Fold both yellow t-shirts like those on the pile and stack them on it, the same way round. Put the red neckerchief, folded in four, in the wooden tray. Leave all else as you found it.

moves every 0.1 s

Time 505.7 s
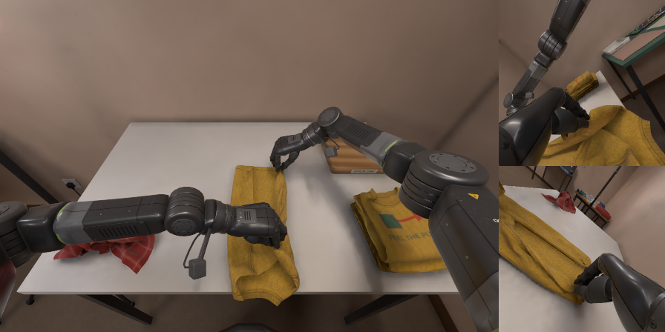C546 R529631373482598500402482503000t516541625i522553626m505549625r488547622l473549609e584570305 L517620302544590504411544492000t514459626i522449626m507447627r487453622l472451609e398583286 E500542

R494504499500500503500 L485516497501494491500
R493504499501500503500 L488517497501495491500
R494505499501500503500 L491517497501496492500
R495505499500500503500 L494515498501496494500
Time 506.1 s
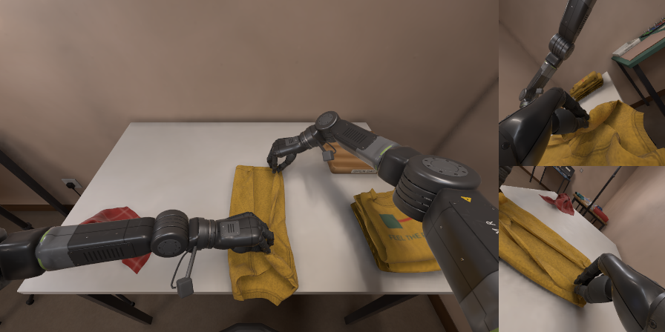C546 R526633373478598501403478503000t516541625i522553626m505549625r488547622l473549609e582572305 L513627301555583509418555487000t514459626i522450626m507447627r487453622l472451609e392587277 E500542

R497505499500500502500 L496512499501497496500
R498503499500500502500 L498509498500498498500
R499501499 L499504499500499499500
hold
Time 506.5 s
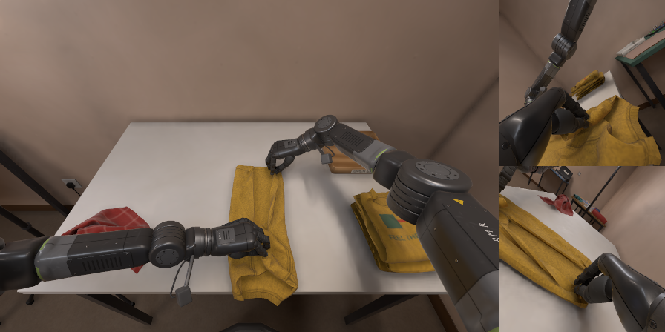C546 R525635373475597500403475503000t516541625i522553626m505549625r488547622l473549609e581574305 L511631301558581511421559484000t513459626i522450626m507447627r487453622l472451609e391589275 E500542

hold
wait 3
R501498499 L501499499
L502499499
hold
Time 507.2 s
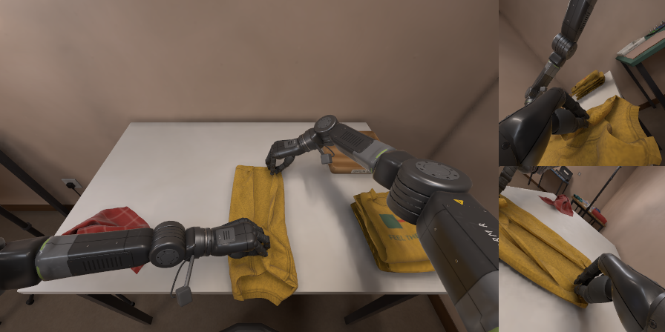C546 R525635373475597501403475503000t516541625i522553626m505549625r488547622l473549609e581574305 L512631302558581511421559484000t513459626i522450626m507447627r487453622l472451609e391589275 E500542

hold
hold
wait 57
Rt504538479i496476488m499492495r500502500l499502500 L499499499t507460478i497521489m498515491r500498500l500498501
Rt502518491i498492496m499503499r499511501l498507501 L499499499500499502500t504483492i499501499m498501496r499489501l498492501
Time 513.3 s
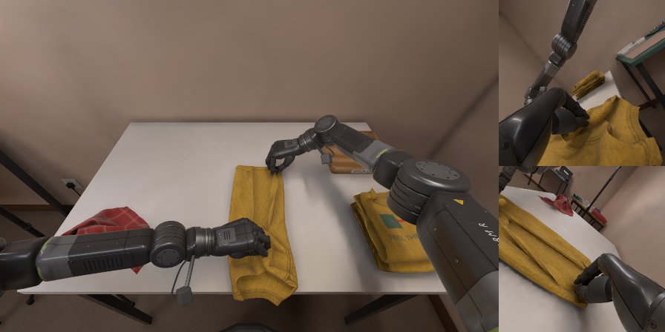C546 R525635373475597501403475503000t516541625i522553626m505550625r488547622l472549609e581574305 L512631301558581511421559484000t513457625i522450626m506446628r487452622l472450609e391589275 E500542

R500498499t500492499i499510499m499512500r499523502l499519501 L498498500t503511499i499486501m498487498r499476502l499481501
R499498499500500501500t499482500i499516500m501516501r500517500l500521500 L499498499499500503500t503521500i499481500m500483498r500475501l500480500
Rt500478500i499519499m501517500r501509499l501515499 L498497500t504526500i499479499m500484499r501484499
R499498499500500501500t499485501i499512499m500513501r501506498l501507499 L499498499500500502500t501517500i500487499r501495498l501493499
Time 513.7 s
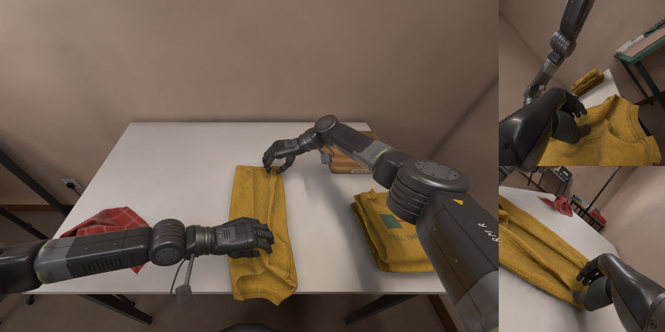C546 R525635373474597500403474503024t515527624i521568626m504565625r487566622l472570610e580574305 L511630302555583510419556484028t515473625i521432626m504430625r487427623l472430610e391591273 E500542

Rt500495500i500503499m500506500l501503499 L498499499500500503500t500506499i500495499m500497500l501495499
R500498498500500501500r500504500 L499499499
R500498498t500502500i500498500m500499500 L499498500499500502500t499499500i500501500m500501500
R500498499500500501500 L499498499499500503500
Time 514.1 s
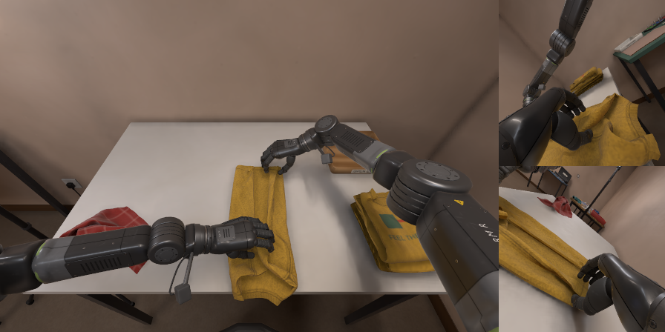C546 R525634373474596500404474503034t515522624i521571625m504571625r488571621l473573609e581575304 L510630302553584510417554484038t515479624i521427625m504427625r487427622l472425609e391591273 E500542

R499498499 L499497499500500503500
R499498499501500501500 L499498499500500502500
L499499499500500501500
hold
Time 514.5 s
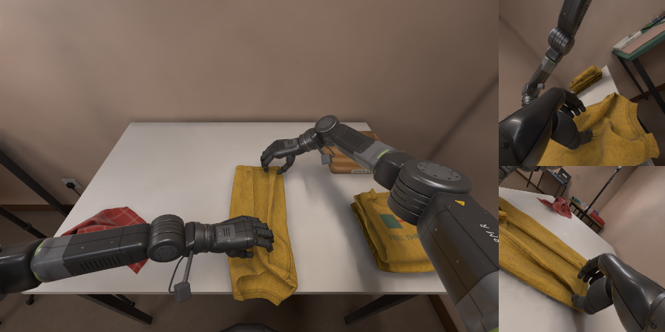C546 R524634373473596501404473503032t515523624i521570625m504570625r488571622l473573609e581575304 L509630302550586510415551483037t515479624i521427625m504427625r487427622l473425609e391591273 E500542

L500499499
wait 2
R500496499500501501500 L498497499500500501500
R499492498500502501500 L495495499500500503500
R499487498500503501500 L492492500499499504500
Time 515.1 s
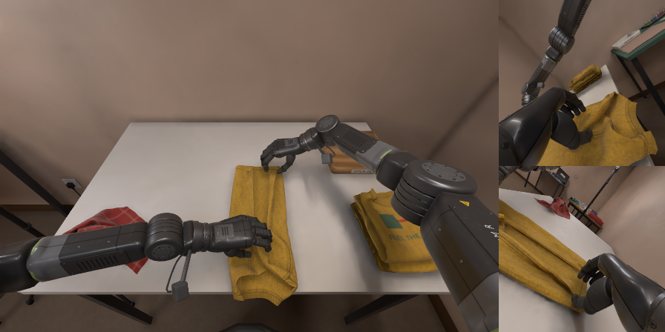C546 R524632373472596501404472505032t515523624i521570625m504570625r488571622l473573609e583574304 L508629302547588509414548483037t515479624i521427625m504427625r487427622l473425609e390590273 E500542

R499484498500503502500 L489490500499499506500
R501484498500504502500 L488488500499499507500
R501485497500504502500 L489486500498498509500
R502487497500504502500 L490486501497498511500
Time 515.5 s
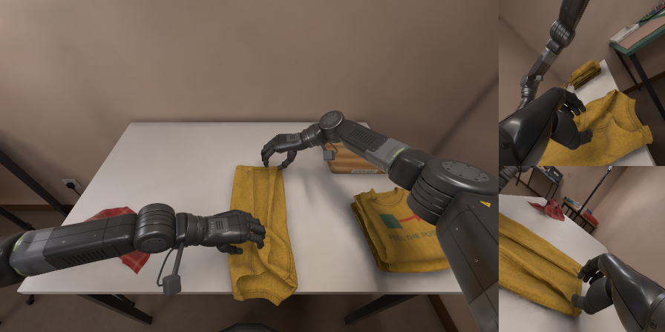C546 R524626373469595503405469510032t515523624i521570625m504570625r488571622l473573609e589572302 L503625302537592508410538480037t515479624i521427625m504427625r487427622l473425609e388586273 E500542

R503489497500503502500e512493497 L492485502497498511500
R505492497 L494486503498499510500
R506493498501501501500 L496488503498499510500
R504495498501501501500 L497490502498499508500
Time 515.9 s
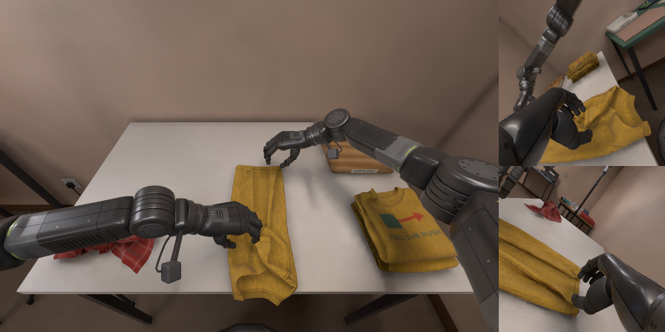C546 R526623372468595504406468512032t515523624i521570625m504570625r488571622l473573609e593570301 L500620303524597506406524477037t515479624i521427625m504427625r487427622l473425609e389582278 E500542

R503497498500501501500 L498492501499499505500
R502499498
L500498499500500501500
hold
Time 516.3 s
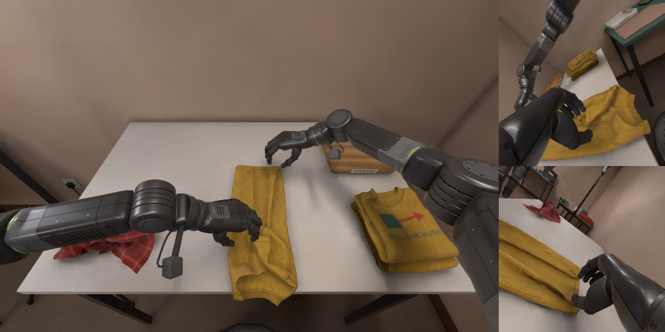C546 R526623372467594504406467513032t515523624i521570625m504570625r488571622l473573609e594570301 L499618304521598505405521476037t515479624i521427625m504427625r487427622l473425609e390580279 E500542

hold
hold
R500501499 L501501498500500501500t500496500i500504500m500505500r500505500l500505500
R501502500 L501503496500501502500
R502505500 L502507494500502503500t500496500i500505500r500505500l500505500
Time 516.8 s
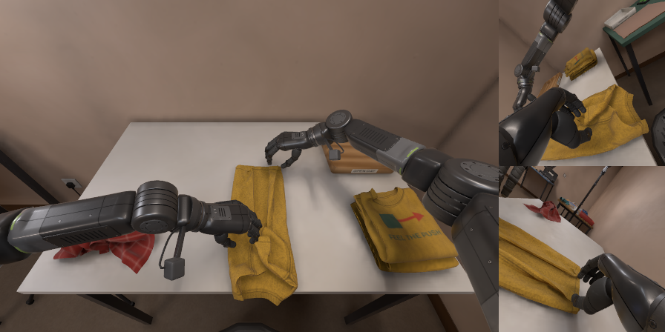C546 R527624372467594504406467513032t515523624i521570625m504570625r488571622l473573609e594571301 L499620303519598504405519477030t515476624i521431625m504432625r487432622l472429609e391580280 E500542

R502506501 L502509493499502504500t500496500i500505500m500505500r500505500l500505500
R501508501500500501500 L503512491499503505500m500505500r500505500l500505500
R501509501 L503514491499503505500t500497500i500505500m500505500r500505500l500505500
R501509500 L502515492499503505500t500496500i500505500m500505500r500505500l500505500
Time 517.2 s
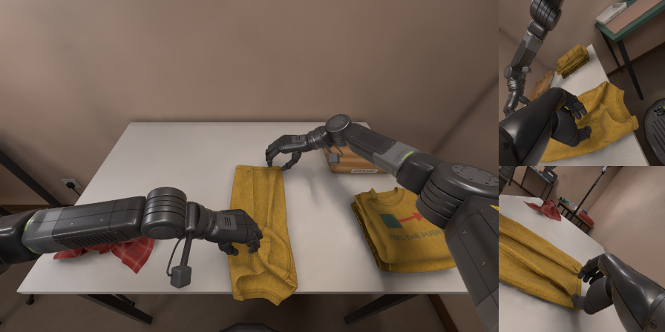C546 R527628373466594504407466513032t515523624i521570625m504570625r488571622l473573609e592573301 L500625300513599502403513480021t515472624i521436625m504437625r487437622l472435609e393582282 E500542

R500508500e495510499 L501515493499503505500t500496500i500505500m500505500r500505500l500505500
R499508499 L500516494t500496500i500505500m500505500r500505500l500505500
R498508499 L500516495t500496500i500505500m500505500r500505500l500505500
R498505500 L500514496t500496500i500505500m500505500r500505500l500505500
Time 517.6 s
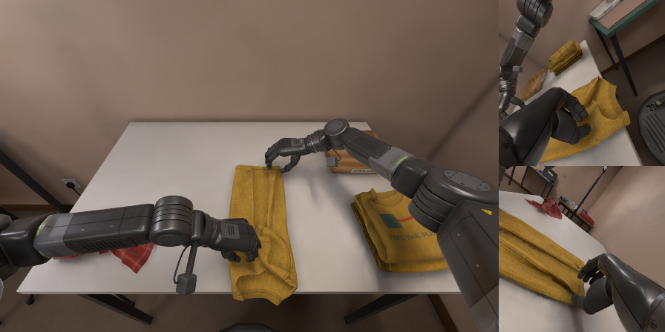C546 R527631373466594504407466513032t515523624i521570625m504570625r488571622l473573609e590576300 L500632298509600501402509482010t515467624i521442625m504443625r487443622l472441609e395585282 E500542

R497505499 L500513496t500496500i500505500m500505500r500506500l500505500
R497503499 L500510497t500496500i500505500m500505500r500505500l500505500
R498502499 L500507498t500496500i500505500m500505500r500504500l500505500
R499500499 Lt500496500i500506499m500505500r500505500l500505500
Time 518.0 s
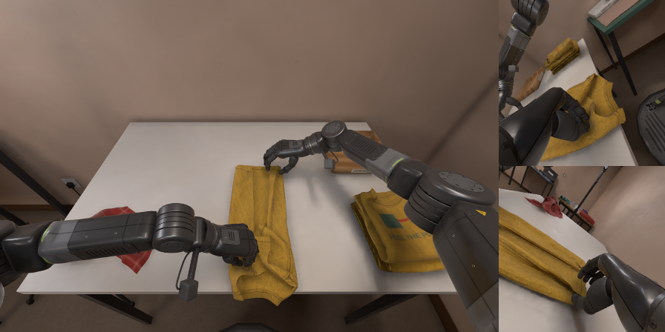C546 R526633373466594504407466513032t515523624i521570625m504570625r488571622l473573609e589577301 L500635297509600501402509482000t515463624i521447626m504448625r487449622l472447609e395587281 E500542

Lt500495500i500506499m500505500l501504500
Lt500495500
Lt500495500
Lt500493500l500501500
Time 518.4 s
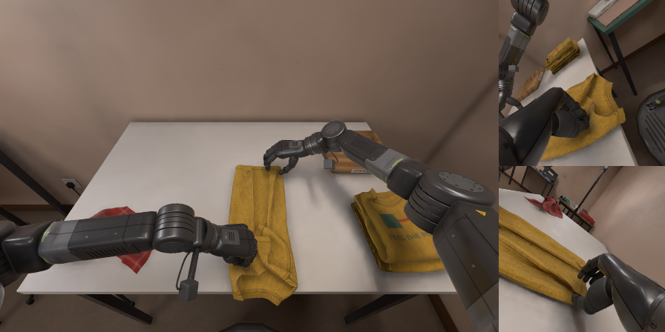C546 R526633373466594504407466513032t515523624i521570625m504570625r488571622l473573609e589577301 L500636297509600501402509482000t515461625i521450625m504453626r487453622l473451609e395587281 E500542

R499499499 Lt500493499
R496499499 Li500502499
R493499499 Lt502480492i499512495m501505497
R489499500 Lt504465483i497520490m501510494
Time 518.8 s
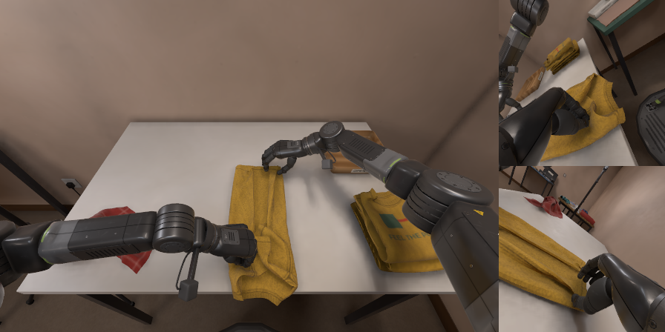C546 R524633373466594504407466512032t515523624i521570625m504570625r488571622l473573609e588577301 L500636297509600501402509482000t515456625i522449626m504453626r487453622l472451609e395587281 E500542

R486500500 Lt506456475i496526487m502513493
R483500500 Lt506459476m500512493
R482500500501500501500
R482499500
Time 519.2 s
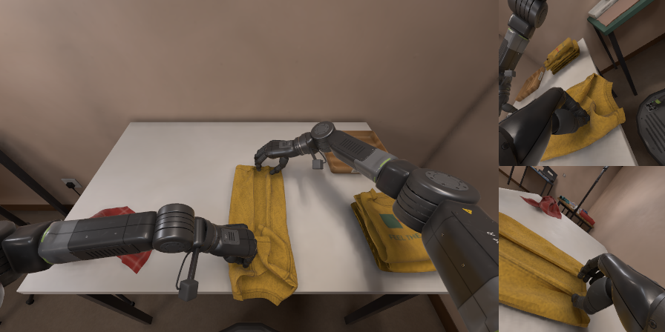C546 R518633373466594504407466512032t515523624i521570625m504570625r488571622l473573609e585578302 L500636297509600501402509482000t514452624i522450625m504453626r487453622l472451609e395587281 E500542

R482499500
R481499500
R481499500
R483499500
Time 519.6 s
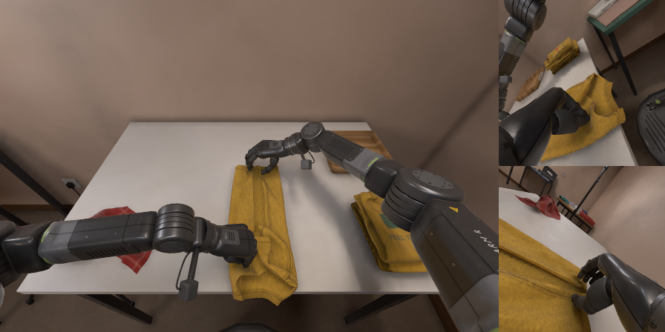C546 R510634374466594505407465512032t515523624i521570625m504570625r488571622l473573609e580579303 L500636297509600501402509482000t514452624i522451625m504453626r487453622l472451609e395587281 E500542

R488496499
R494492498e500493502
R498487497 L501499499t507462477
R500483496
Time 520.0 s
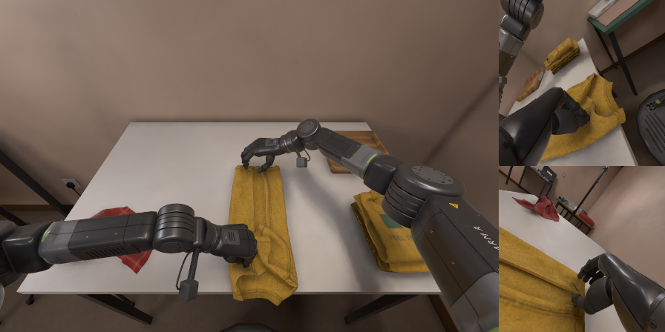C546 R507630373466594505407465512032t515523624i521570625m504570625r488571622l473573609e580577304 L500636297509600501402509482000t514452624i522451625m504453626r487453622l472451609e395587281 E500542

R500484495
R500486496
R501491497
hold
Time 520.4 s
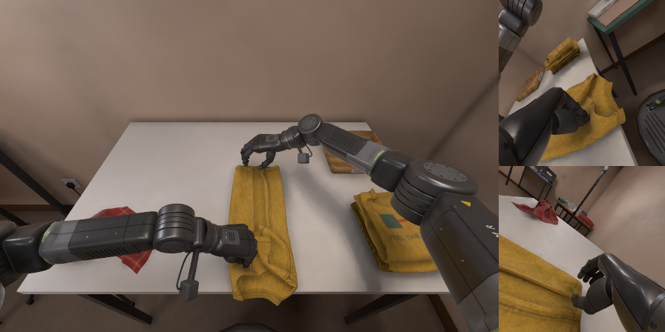C546 R507626372466594505407465512032t515523624i521570625m504570625r488571622l473573609e583574304 L500636297509600501402509482000t514452624i522451625m504453626r487453622l472451609e395587281 E500542

R500498498
hold
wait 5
R503496496t500505500i500496500m500496500r500495500l500495500
R507494491
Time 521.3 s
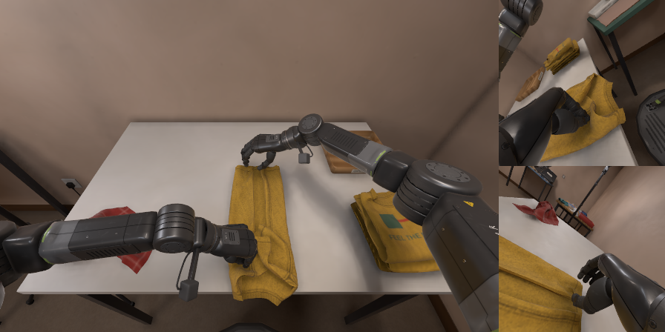C546 R507626371466594505407465512031t515524624i521570625m504570625r488570622l473572609e584574304 L500636297509600501402509482000t514452624i522451625m504453626r487453622l472451609e395587281 E500542

R512491486500499499500i500496500m500496500r500495500l500495500
R515489481500498499500t500504500i500496500m500496500r500495500l500495500
R517486476500498499500t500504500i500496500m500496500r500495500
R518486472500497500500t500504500i500496500m500496500r500495500l500496500e532489487
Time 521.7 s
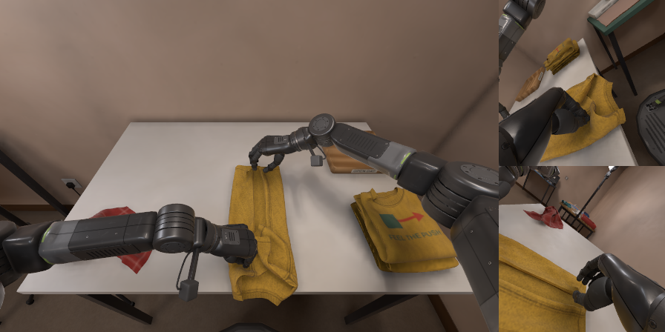C546 R514621363467594504406467510018t515531624i521564625m504563625r488562622l473565609e594572300 L500636297509600501402509482000t514452624i522451625m504453626r487453622l472451609e395587281 E500542

R517488470499497500500t500504500i500496500m500495500r500494500l500496500
R514491470499497499500t500504500i500496500m500496500r500495500l500496500
R512493468t500504500i500496500m500495500r500494500l500496500
R511494467500497499500t500504500i500496500m500495500r500494500l500496500
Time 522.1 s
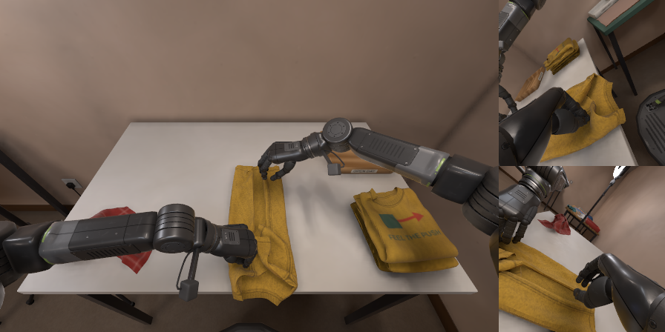C546 R519618353468595503406467507010t515535624i521559625m504559625r488557622l473560609e606568294 L500636297509600501402509482000t514452624i522451625m504453626r487453622l472451609e395587281 E500542

R511496465500497500500t500504500i500496500m500495500r500494500l500496500e524494483
R510496464500497500500t500504500i500495500m500495500l500496500
R509496464499497500500t500504500i500495500m500495500l500496500
R508496464499497499500t500505500i500495500l500496500
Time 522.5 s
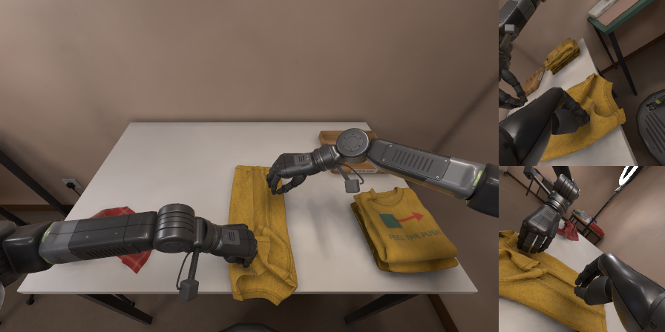C546 R523617337468595501405468503000t515540624i521553625m504552625r488551622l472555609e616566287 L500636297509600501402509482000t514452624i522451625m504453626r487453622l472451609e395587281 E500542

R506497464499497499500t500504498i500498499m500499499
R505497464t501517493i499491496m500495498e517493483
R503498463500497500500t504530485i499483492m500492496e515493484
R502499463501497500500t503523490i499487495m500493497
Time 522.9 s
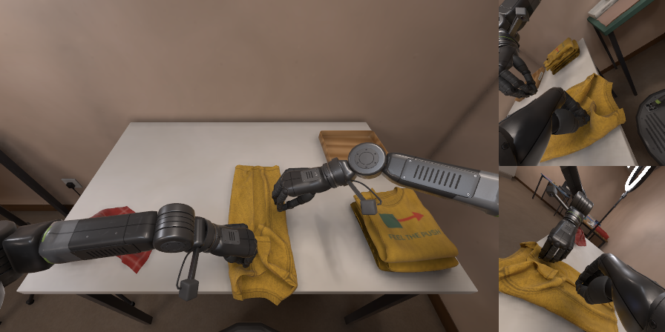C546 R525616324469595500405469501000t514545623i519553625m504549624r488551622l472553609e623563280 L500636297509600501402509482000t514452624i522451625m504453626r487453622l472451609e395587281 E500542

R500500462502496500500t502512495i501491497m500497499
R498501462502496500500t502502499i504495499m501500500
R496502461502496500500t501498500i501497499
R495503462503496500500i500498499e507498489
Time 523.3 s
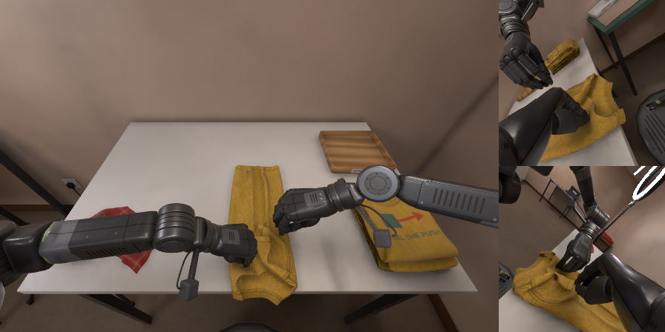C546 R525617309469595502405469495000t515543623i521553626m504550625r488551622l472553609e627563273 L500636297509600501402509482000t514452624i522451625m504453626r487453622l472451609e395587281 E500542

R494505463503495500500e507497491
R493505465503495500500e504498494
R492507468502496500500e503501496
R491510470e500503499
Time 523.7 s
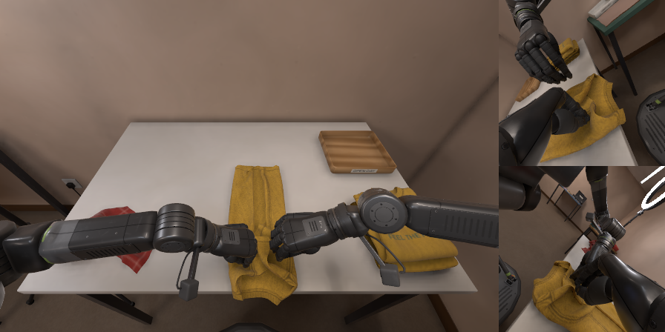C546 R522620294469595504406469487000t515542623i521553625m504550625r488551622l472553609e629562271 L500636297509600502402509482000t514452624i522451625m504453626r487453622l472451609e395587281 E500542

R489514475501499500500e497505504
R487515480e494506508
R489513485t500502500e494506508
R492509490i500498500e495504506
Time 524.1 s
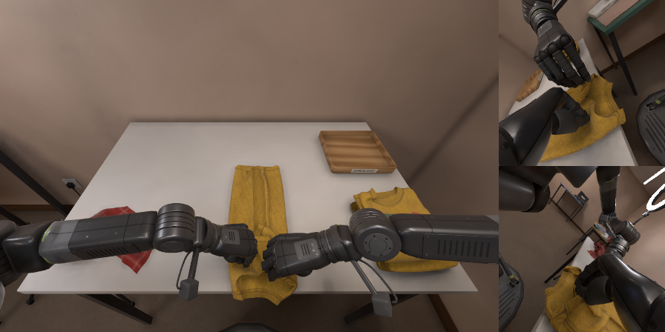C546 R518626286469595505406469487000t515542623i521553625m504550625r488551622l472553609e627564273 L500636297509600502402509482000t514452624i522451625m504453626r487453622l472451609e395587281 E500542

R495505495e498502504
R498502498t500502499i500497499e499501502
hold
L500499500
Rt500503499
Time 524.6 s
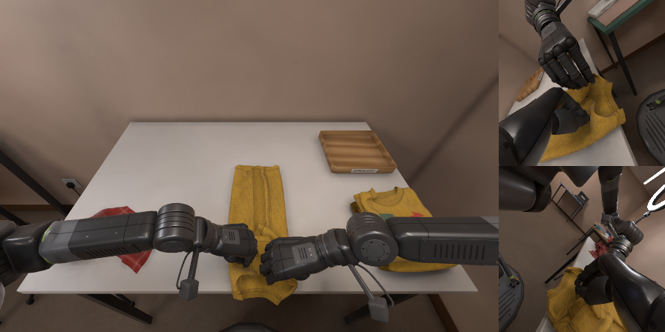C546 R517627285468595504406469487000t515542623i522553625m504550625r488551622l472553609e627565274 L500636297509600501402509482000t514452624i522451625m504453626r487453622l472451609e395587281 E500542

hold
hold
R499499500
hold
hold
Rt500503500i499497499
hold
hold
hold
hold
Rt500502499i500497499
hold
hold
hold
hold
hold
Rt500503499
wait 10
R499502500502500501500
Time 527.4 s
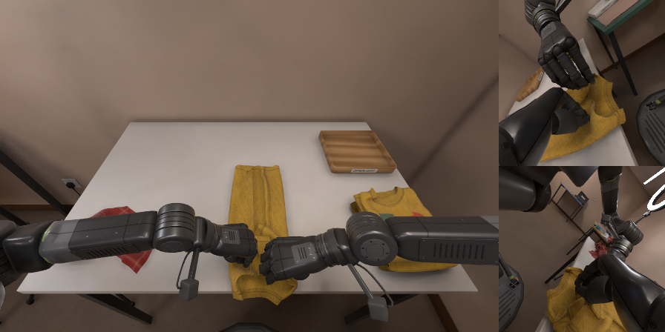C546 R517627285468595504406469487000t515543624i521553626m504550625r488551622l472553609e626565274 L500636297509600501402509482000t514452624i522451625m504453626r487453622l472451609e395587281 E500542

R498505499504501501500
R497509498508503501500
R496511497510503501500
R495513497511503502500
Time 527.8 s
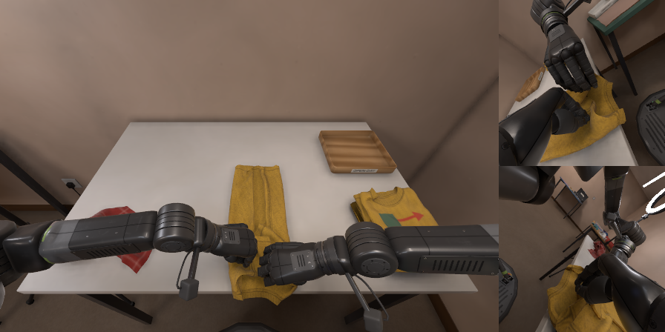C546 R516630285467593514406469486000t515543624i521553626m504550625r488551622l472553609e627568273 L500636297509600501402509482000t514452624i522451625m504453626r487453622l472451609e395587281 E500542

R496515498511503502500
R497515499508503501500
R498513500
R498510500
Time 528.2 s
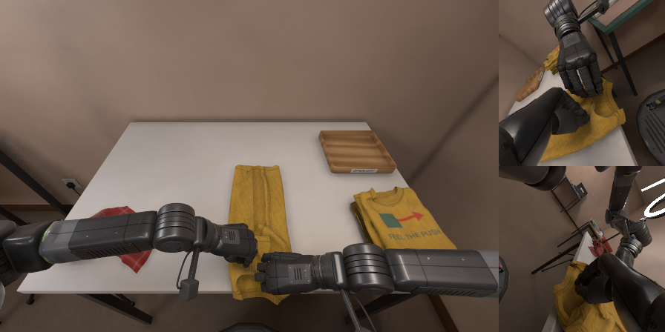C546 R514636285467591525406469486000t515543624i521553626m504550625r488551622l472553609e627578268 L500636297509600502402509482000t514452624i522451625m504453626r487453622l472451609e395587281 E500542

R499507500
R499504500t501509497i499493498m500498499r500496500l500496500
Rt503524489i498485494m500494497
Rt506535479i498478489m501490494
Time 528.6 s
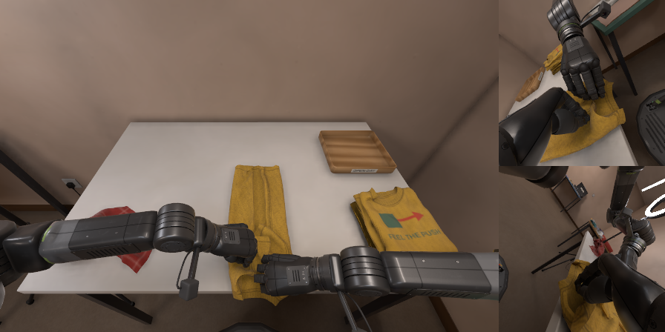C546 R514638286466591525406469486000t515545623i521553626m504550625r487549622l472551609e626579268 L500636297509600502402509482000t514452624i522451625m504453626r487453622l472451609e395587281 E500542

Rt506535478i498478488m501489494
Ri499477488
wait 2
R500500499t504532480
hold
L498499500
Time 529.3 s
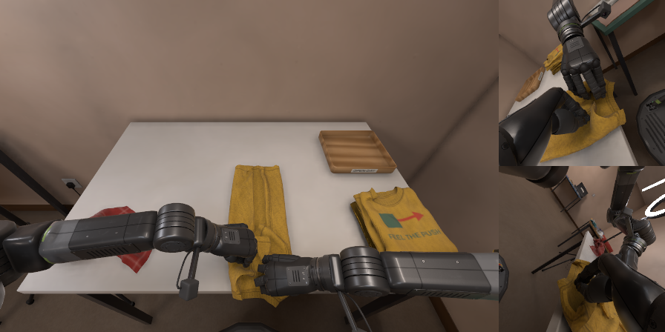C546 R514638285466591525406469486000t516548622i522553626m508550625r488547622l472549609e626579268 L500636297509600502402509482000t514452624i522451625m504453626r487453622l472451609e395587281 E500542

L497499500
L495499500
L493500500
L491500500
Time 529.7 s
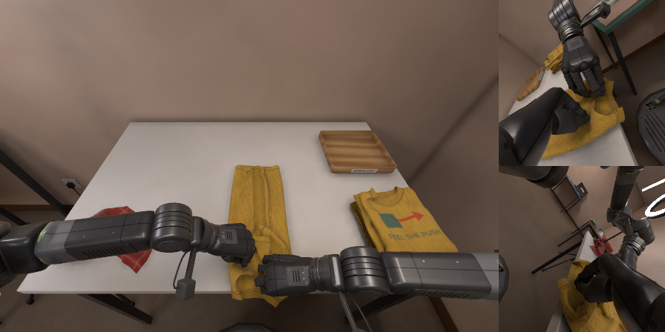C546 R514638285466591525406469486000t516548622i522553626m508550625r488547622l472549609e626579268 L499636297509600501402509482000t514452624i522451625m504453626r487453622l472451609e394587280 E500542

L491500500
L491499500
L490499500
L490500500
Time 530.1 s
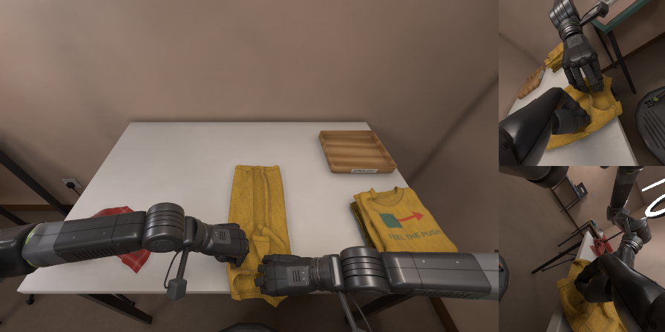C546 R514638285466591525406469486000t516548622i522553626m508550625r488547622l472549609e626579268 L495636298509600502402509482000t514452624i522451625m504453626r487453622l472451609e391585278 E500542

L490500500
L491500499
L493499499
L494499500
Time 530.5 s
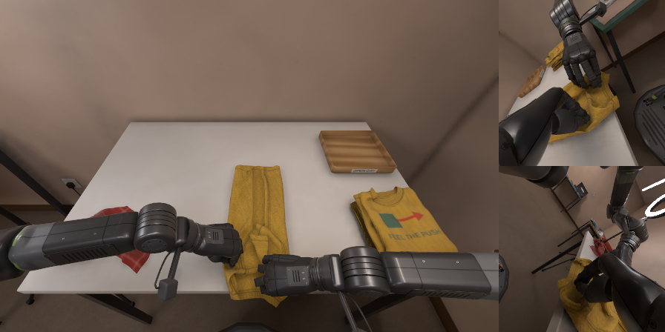C546 R514638285466591525406469486000t516548622i522553626m508550625r488547622l472549609e626579268 L492636298509600502402509482000t514452624i522451625m504453626r487453622l472451609e388583275 E500542

L496500500
hold
hold
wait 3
L499499501e500496502
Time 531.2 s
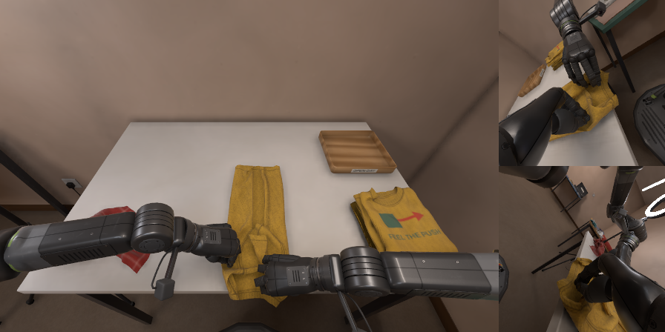C546 R514638285466591525406469486000t516548622i522553626m508550625r488547622l472549609e626579268 L490636298509600502402509482000t514452624i522451625m504453626r487453622l472451609e387583275 E500542

hold
hold
hold
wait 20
L500496499t506468482i496520490m501509494r500498500l499497500
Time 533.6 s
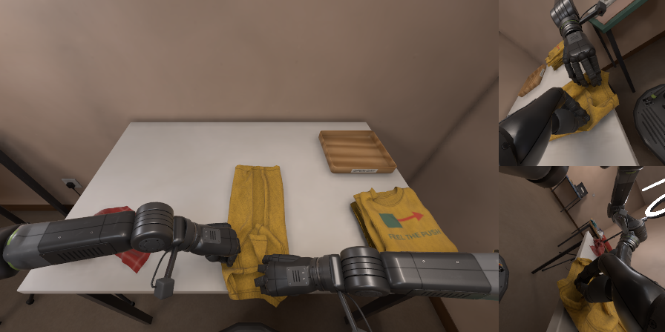C546 R514638285466591525406469486000t516548622i522553626m508550625r488547622l472549609e626579268 L490636298509600502402509482000t514452624i522451625m504453626r487453622l472451609e387582275 E500542

R500500500501500500500 L500491500t503490494i498505497m500494500r499490501l498491501
R500499500503501500500 L500485501t501516501i499488500m500484500r500485500l498482501
R500499499504501501500 L501481502t501522501i499484500m500482500r500483500l500482500
R500500499504501501500 L504480503i500486499m500486500l501490499
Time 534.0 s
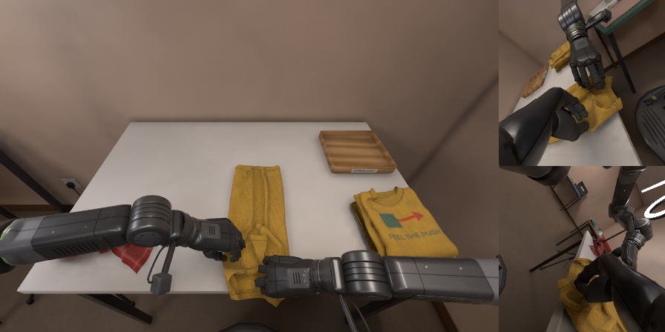C546 R514638285466590528406469486000t516548622i522553626m508550625r488547622l472549609e627581266 L490631298509600502402509482006t515462624i521441625m504440625r487439622l471436610e387580276 E500542

R500500499503501501500 L507481506499501501500i500491500m500492500r500493500l501494499
R500499500503501500500 L512482512499502502500t500505500l501497499
R500499500503501500500t504529482i497479489m497490494 L516485517499502502500
R500500500503501501500t503526485i497481491m497491495 L519488519498502502500l501499500
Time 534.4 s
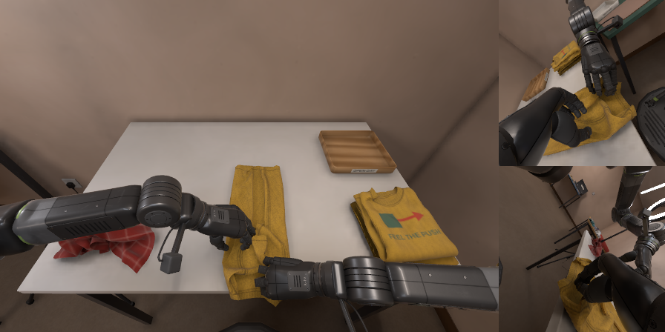C546 R514638286466588532406469486000t516548622i522553626m507550625r488547622l472549609e627583264 L495624303507600500401507484027t515474624i521433625m504432625r487432622l472430609e392578283 E500542

R500500499503501501500t502519491i498485494m497493497 L520492517498502502500
R500499499503501500500 L522496514499502501500
R500499499503501500500t503516492i498486494m500494497 L522499511499502501500
R499500499503501500500t502514494i496487495 L521499509499502501500
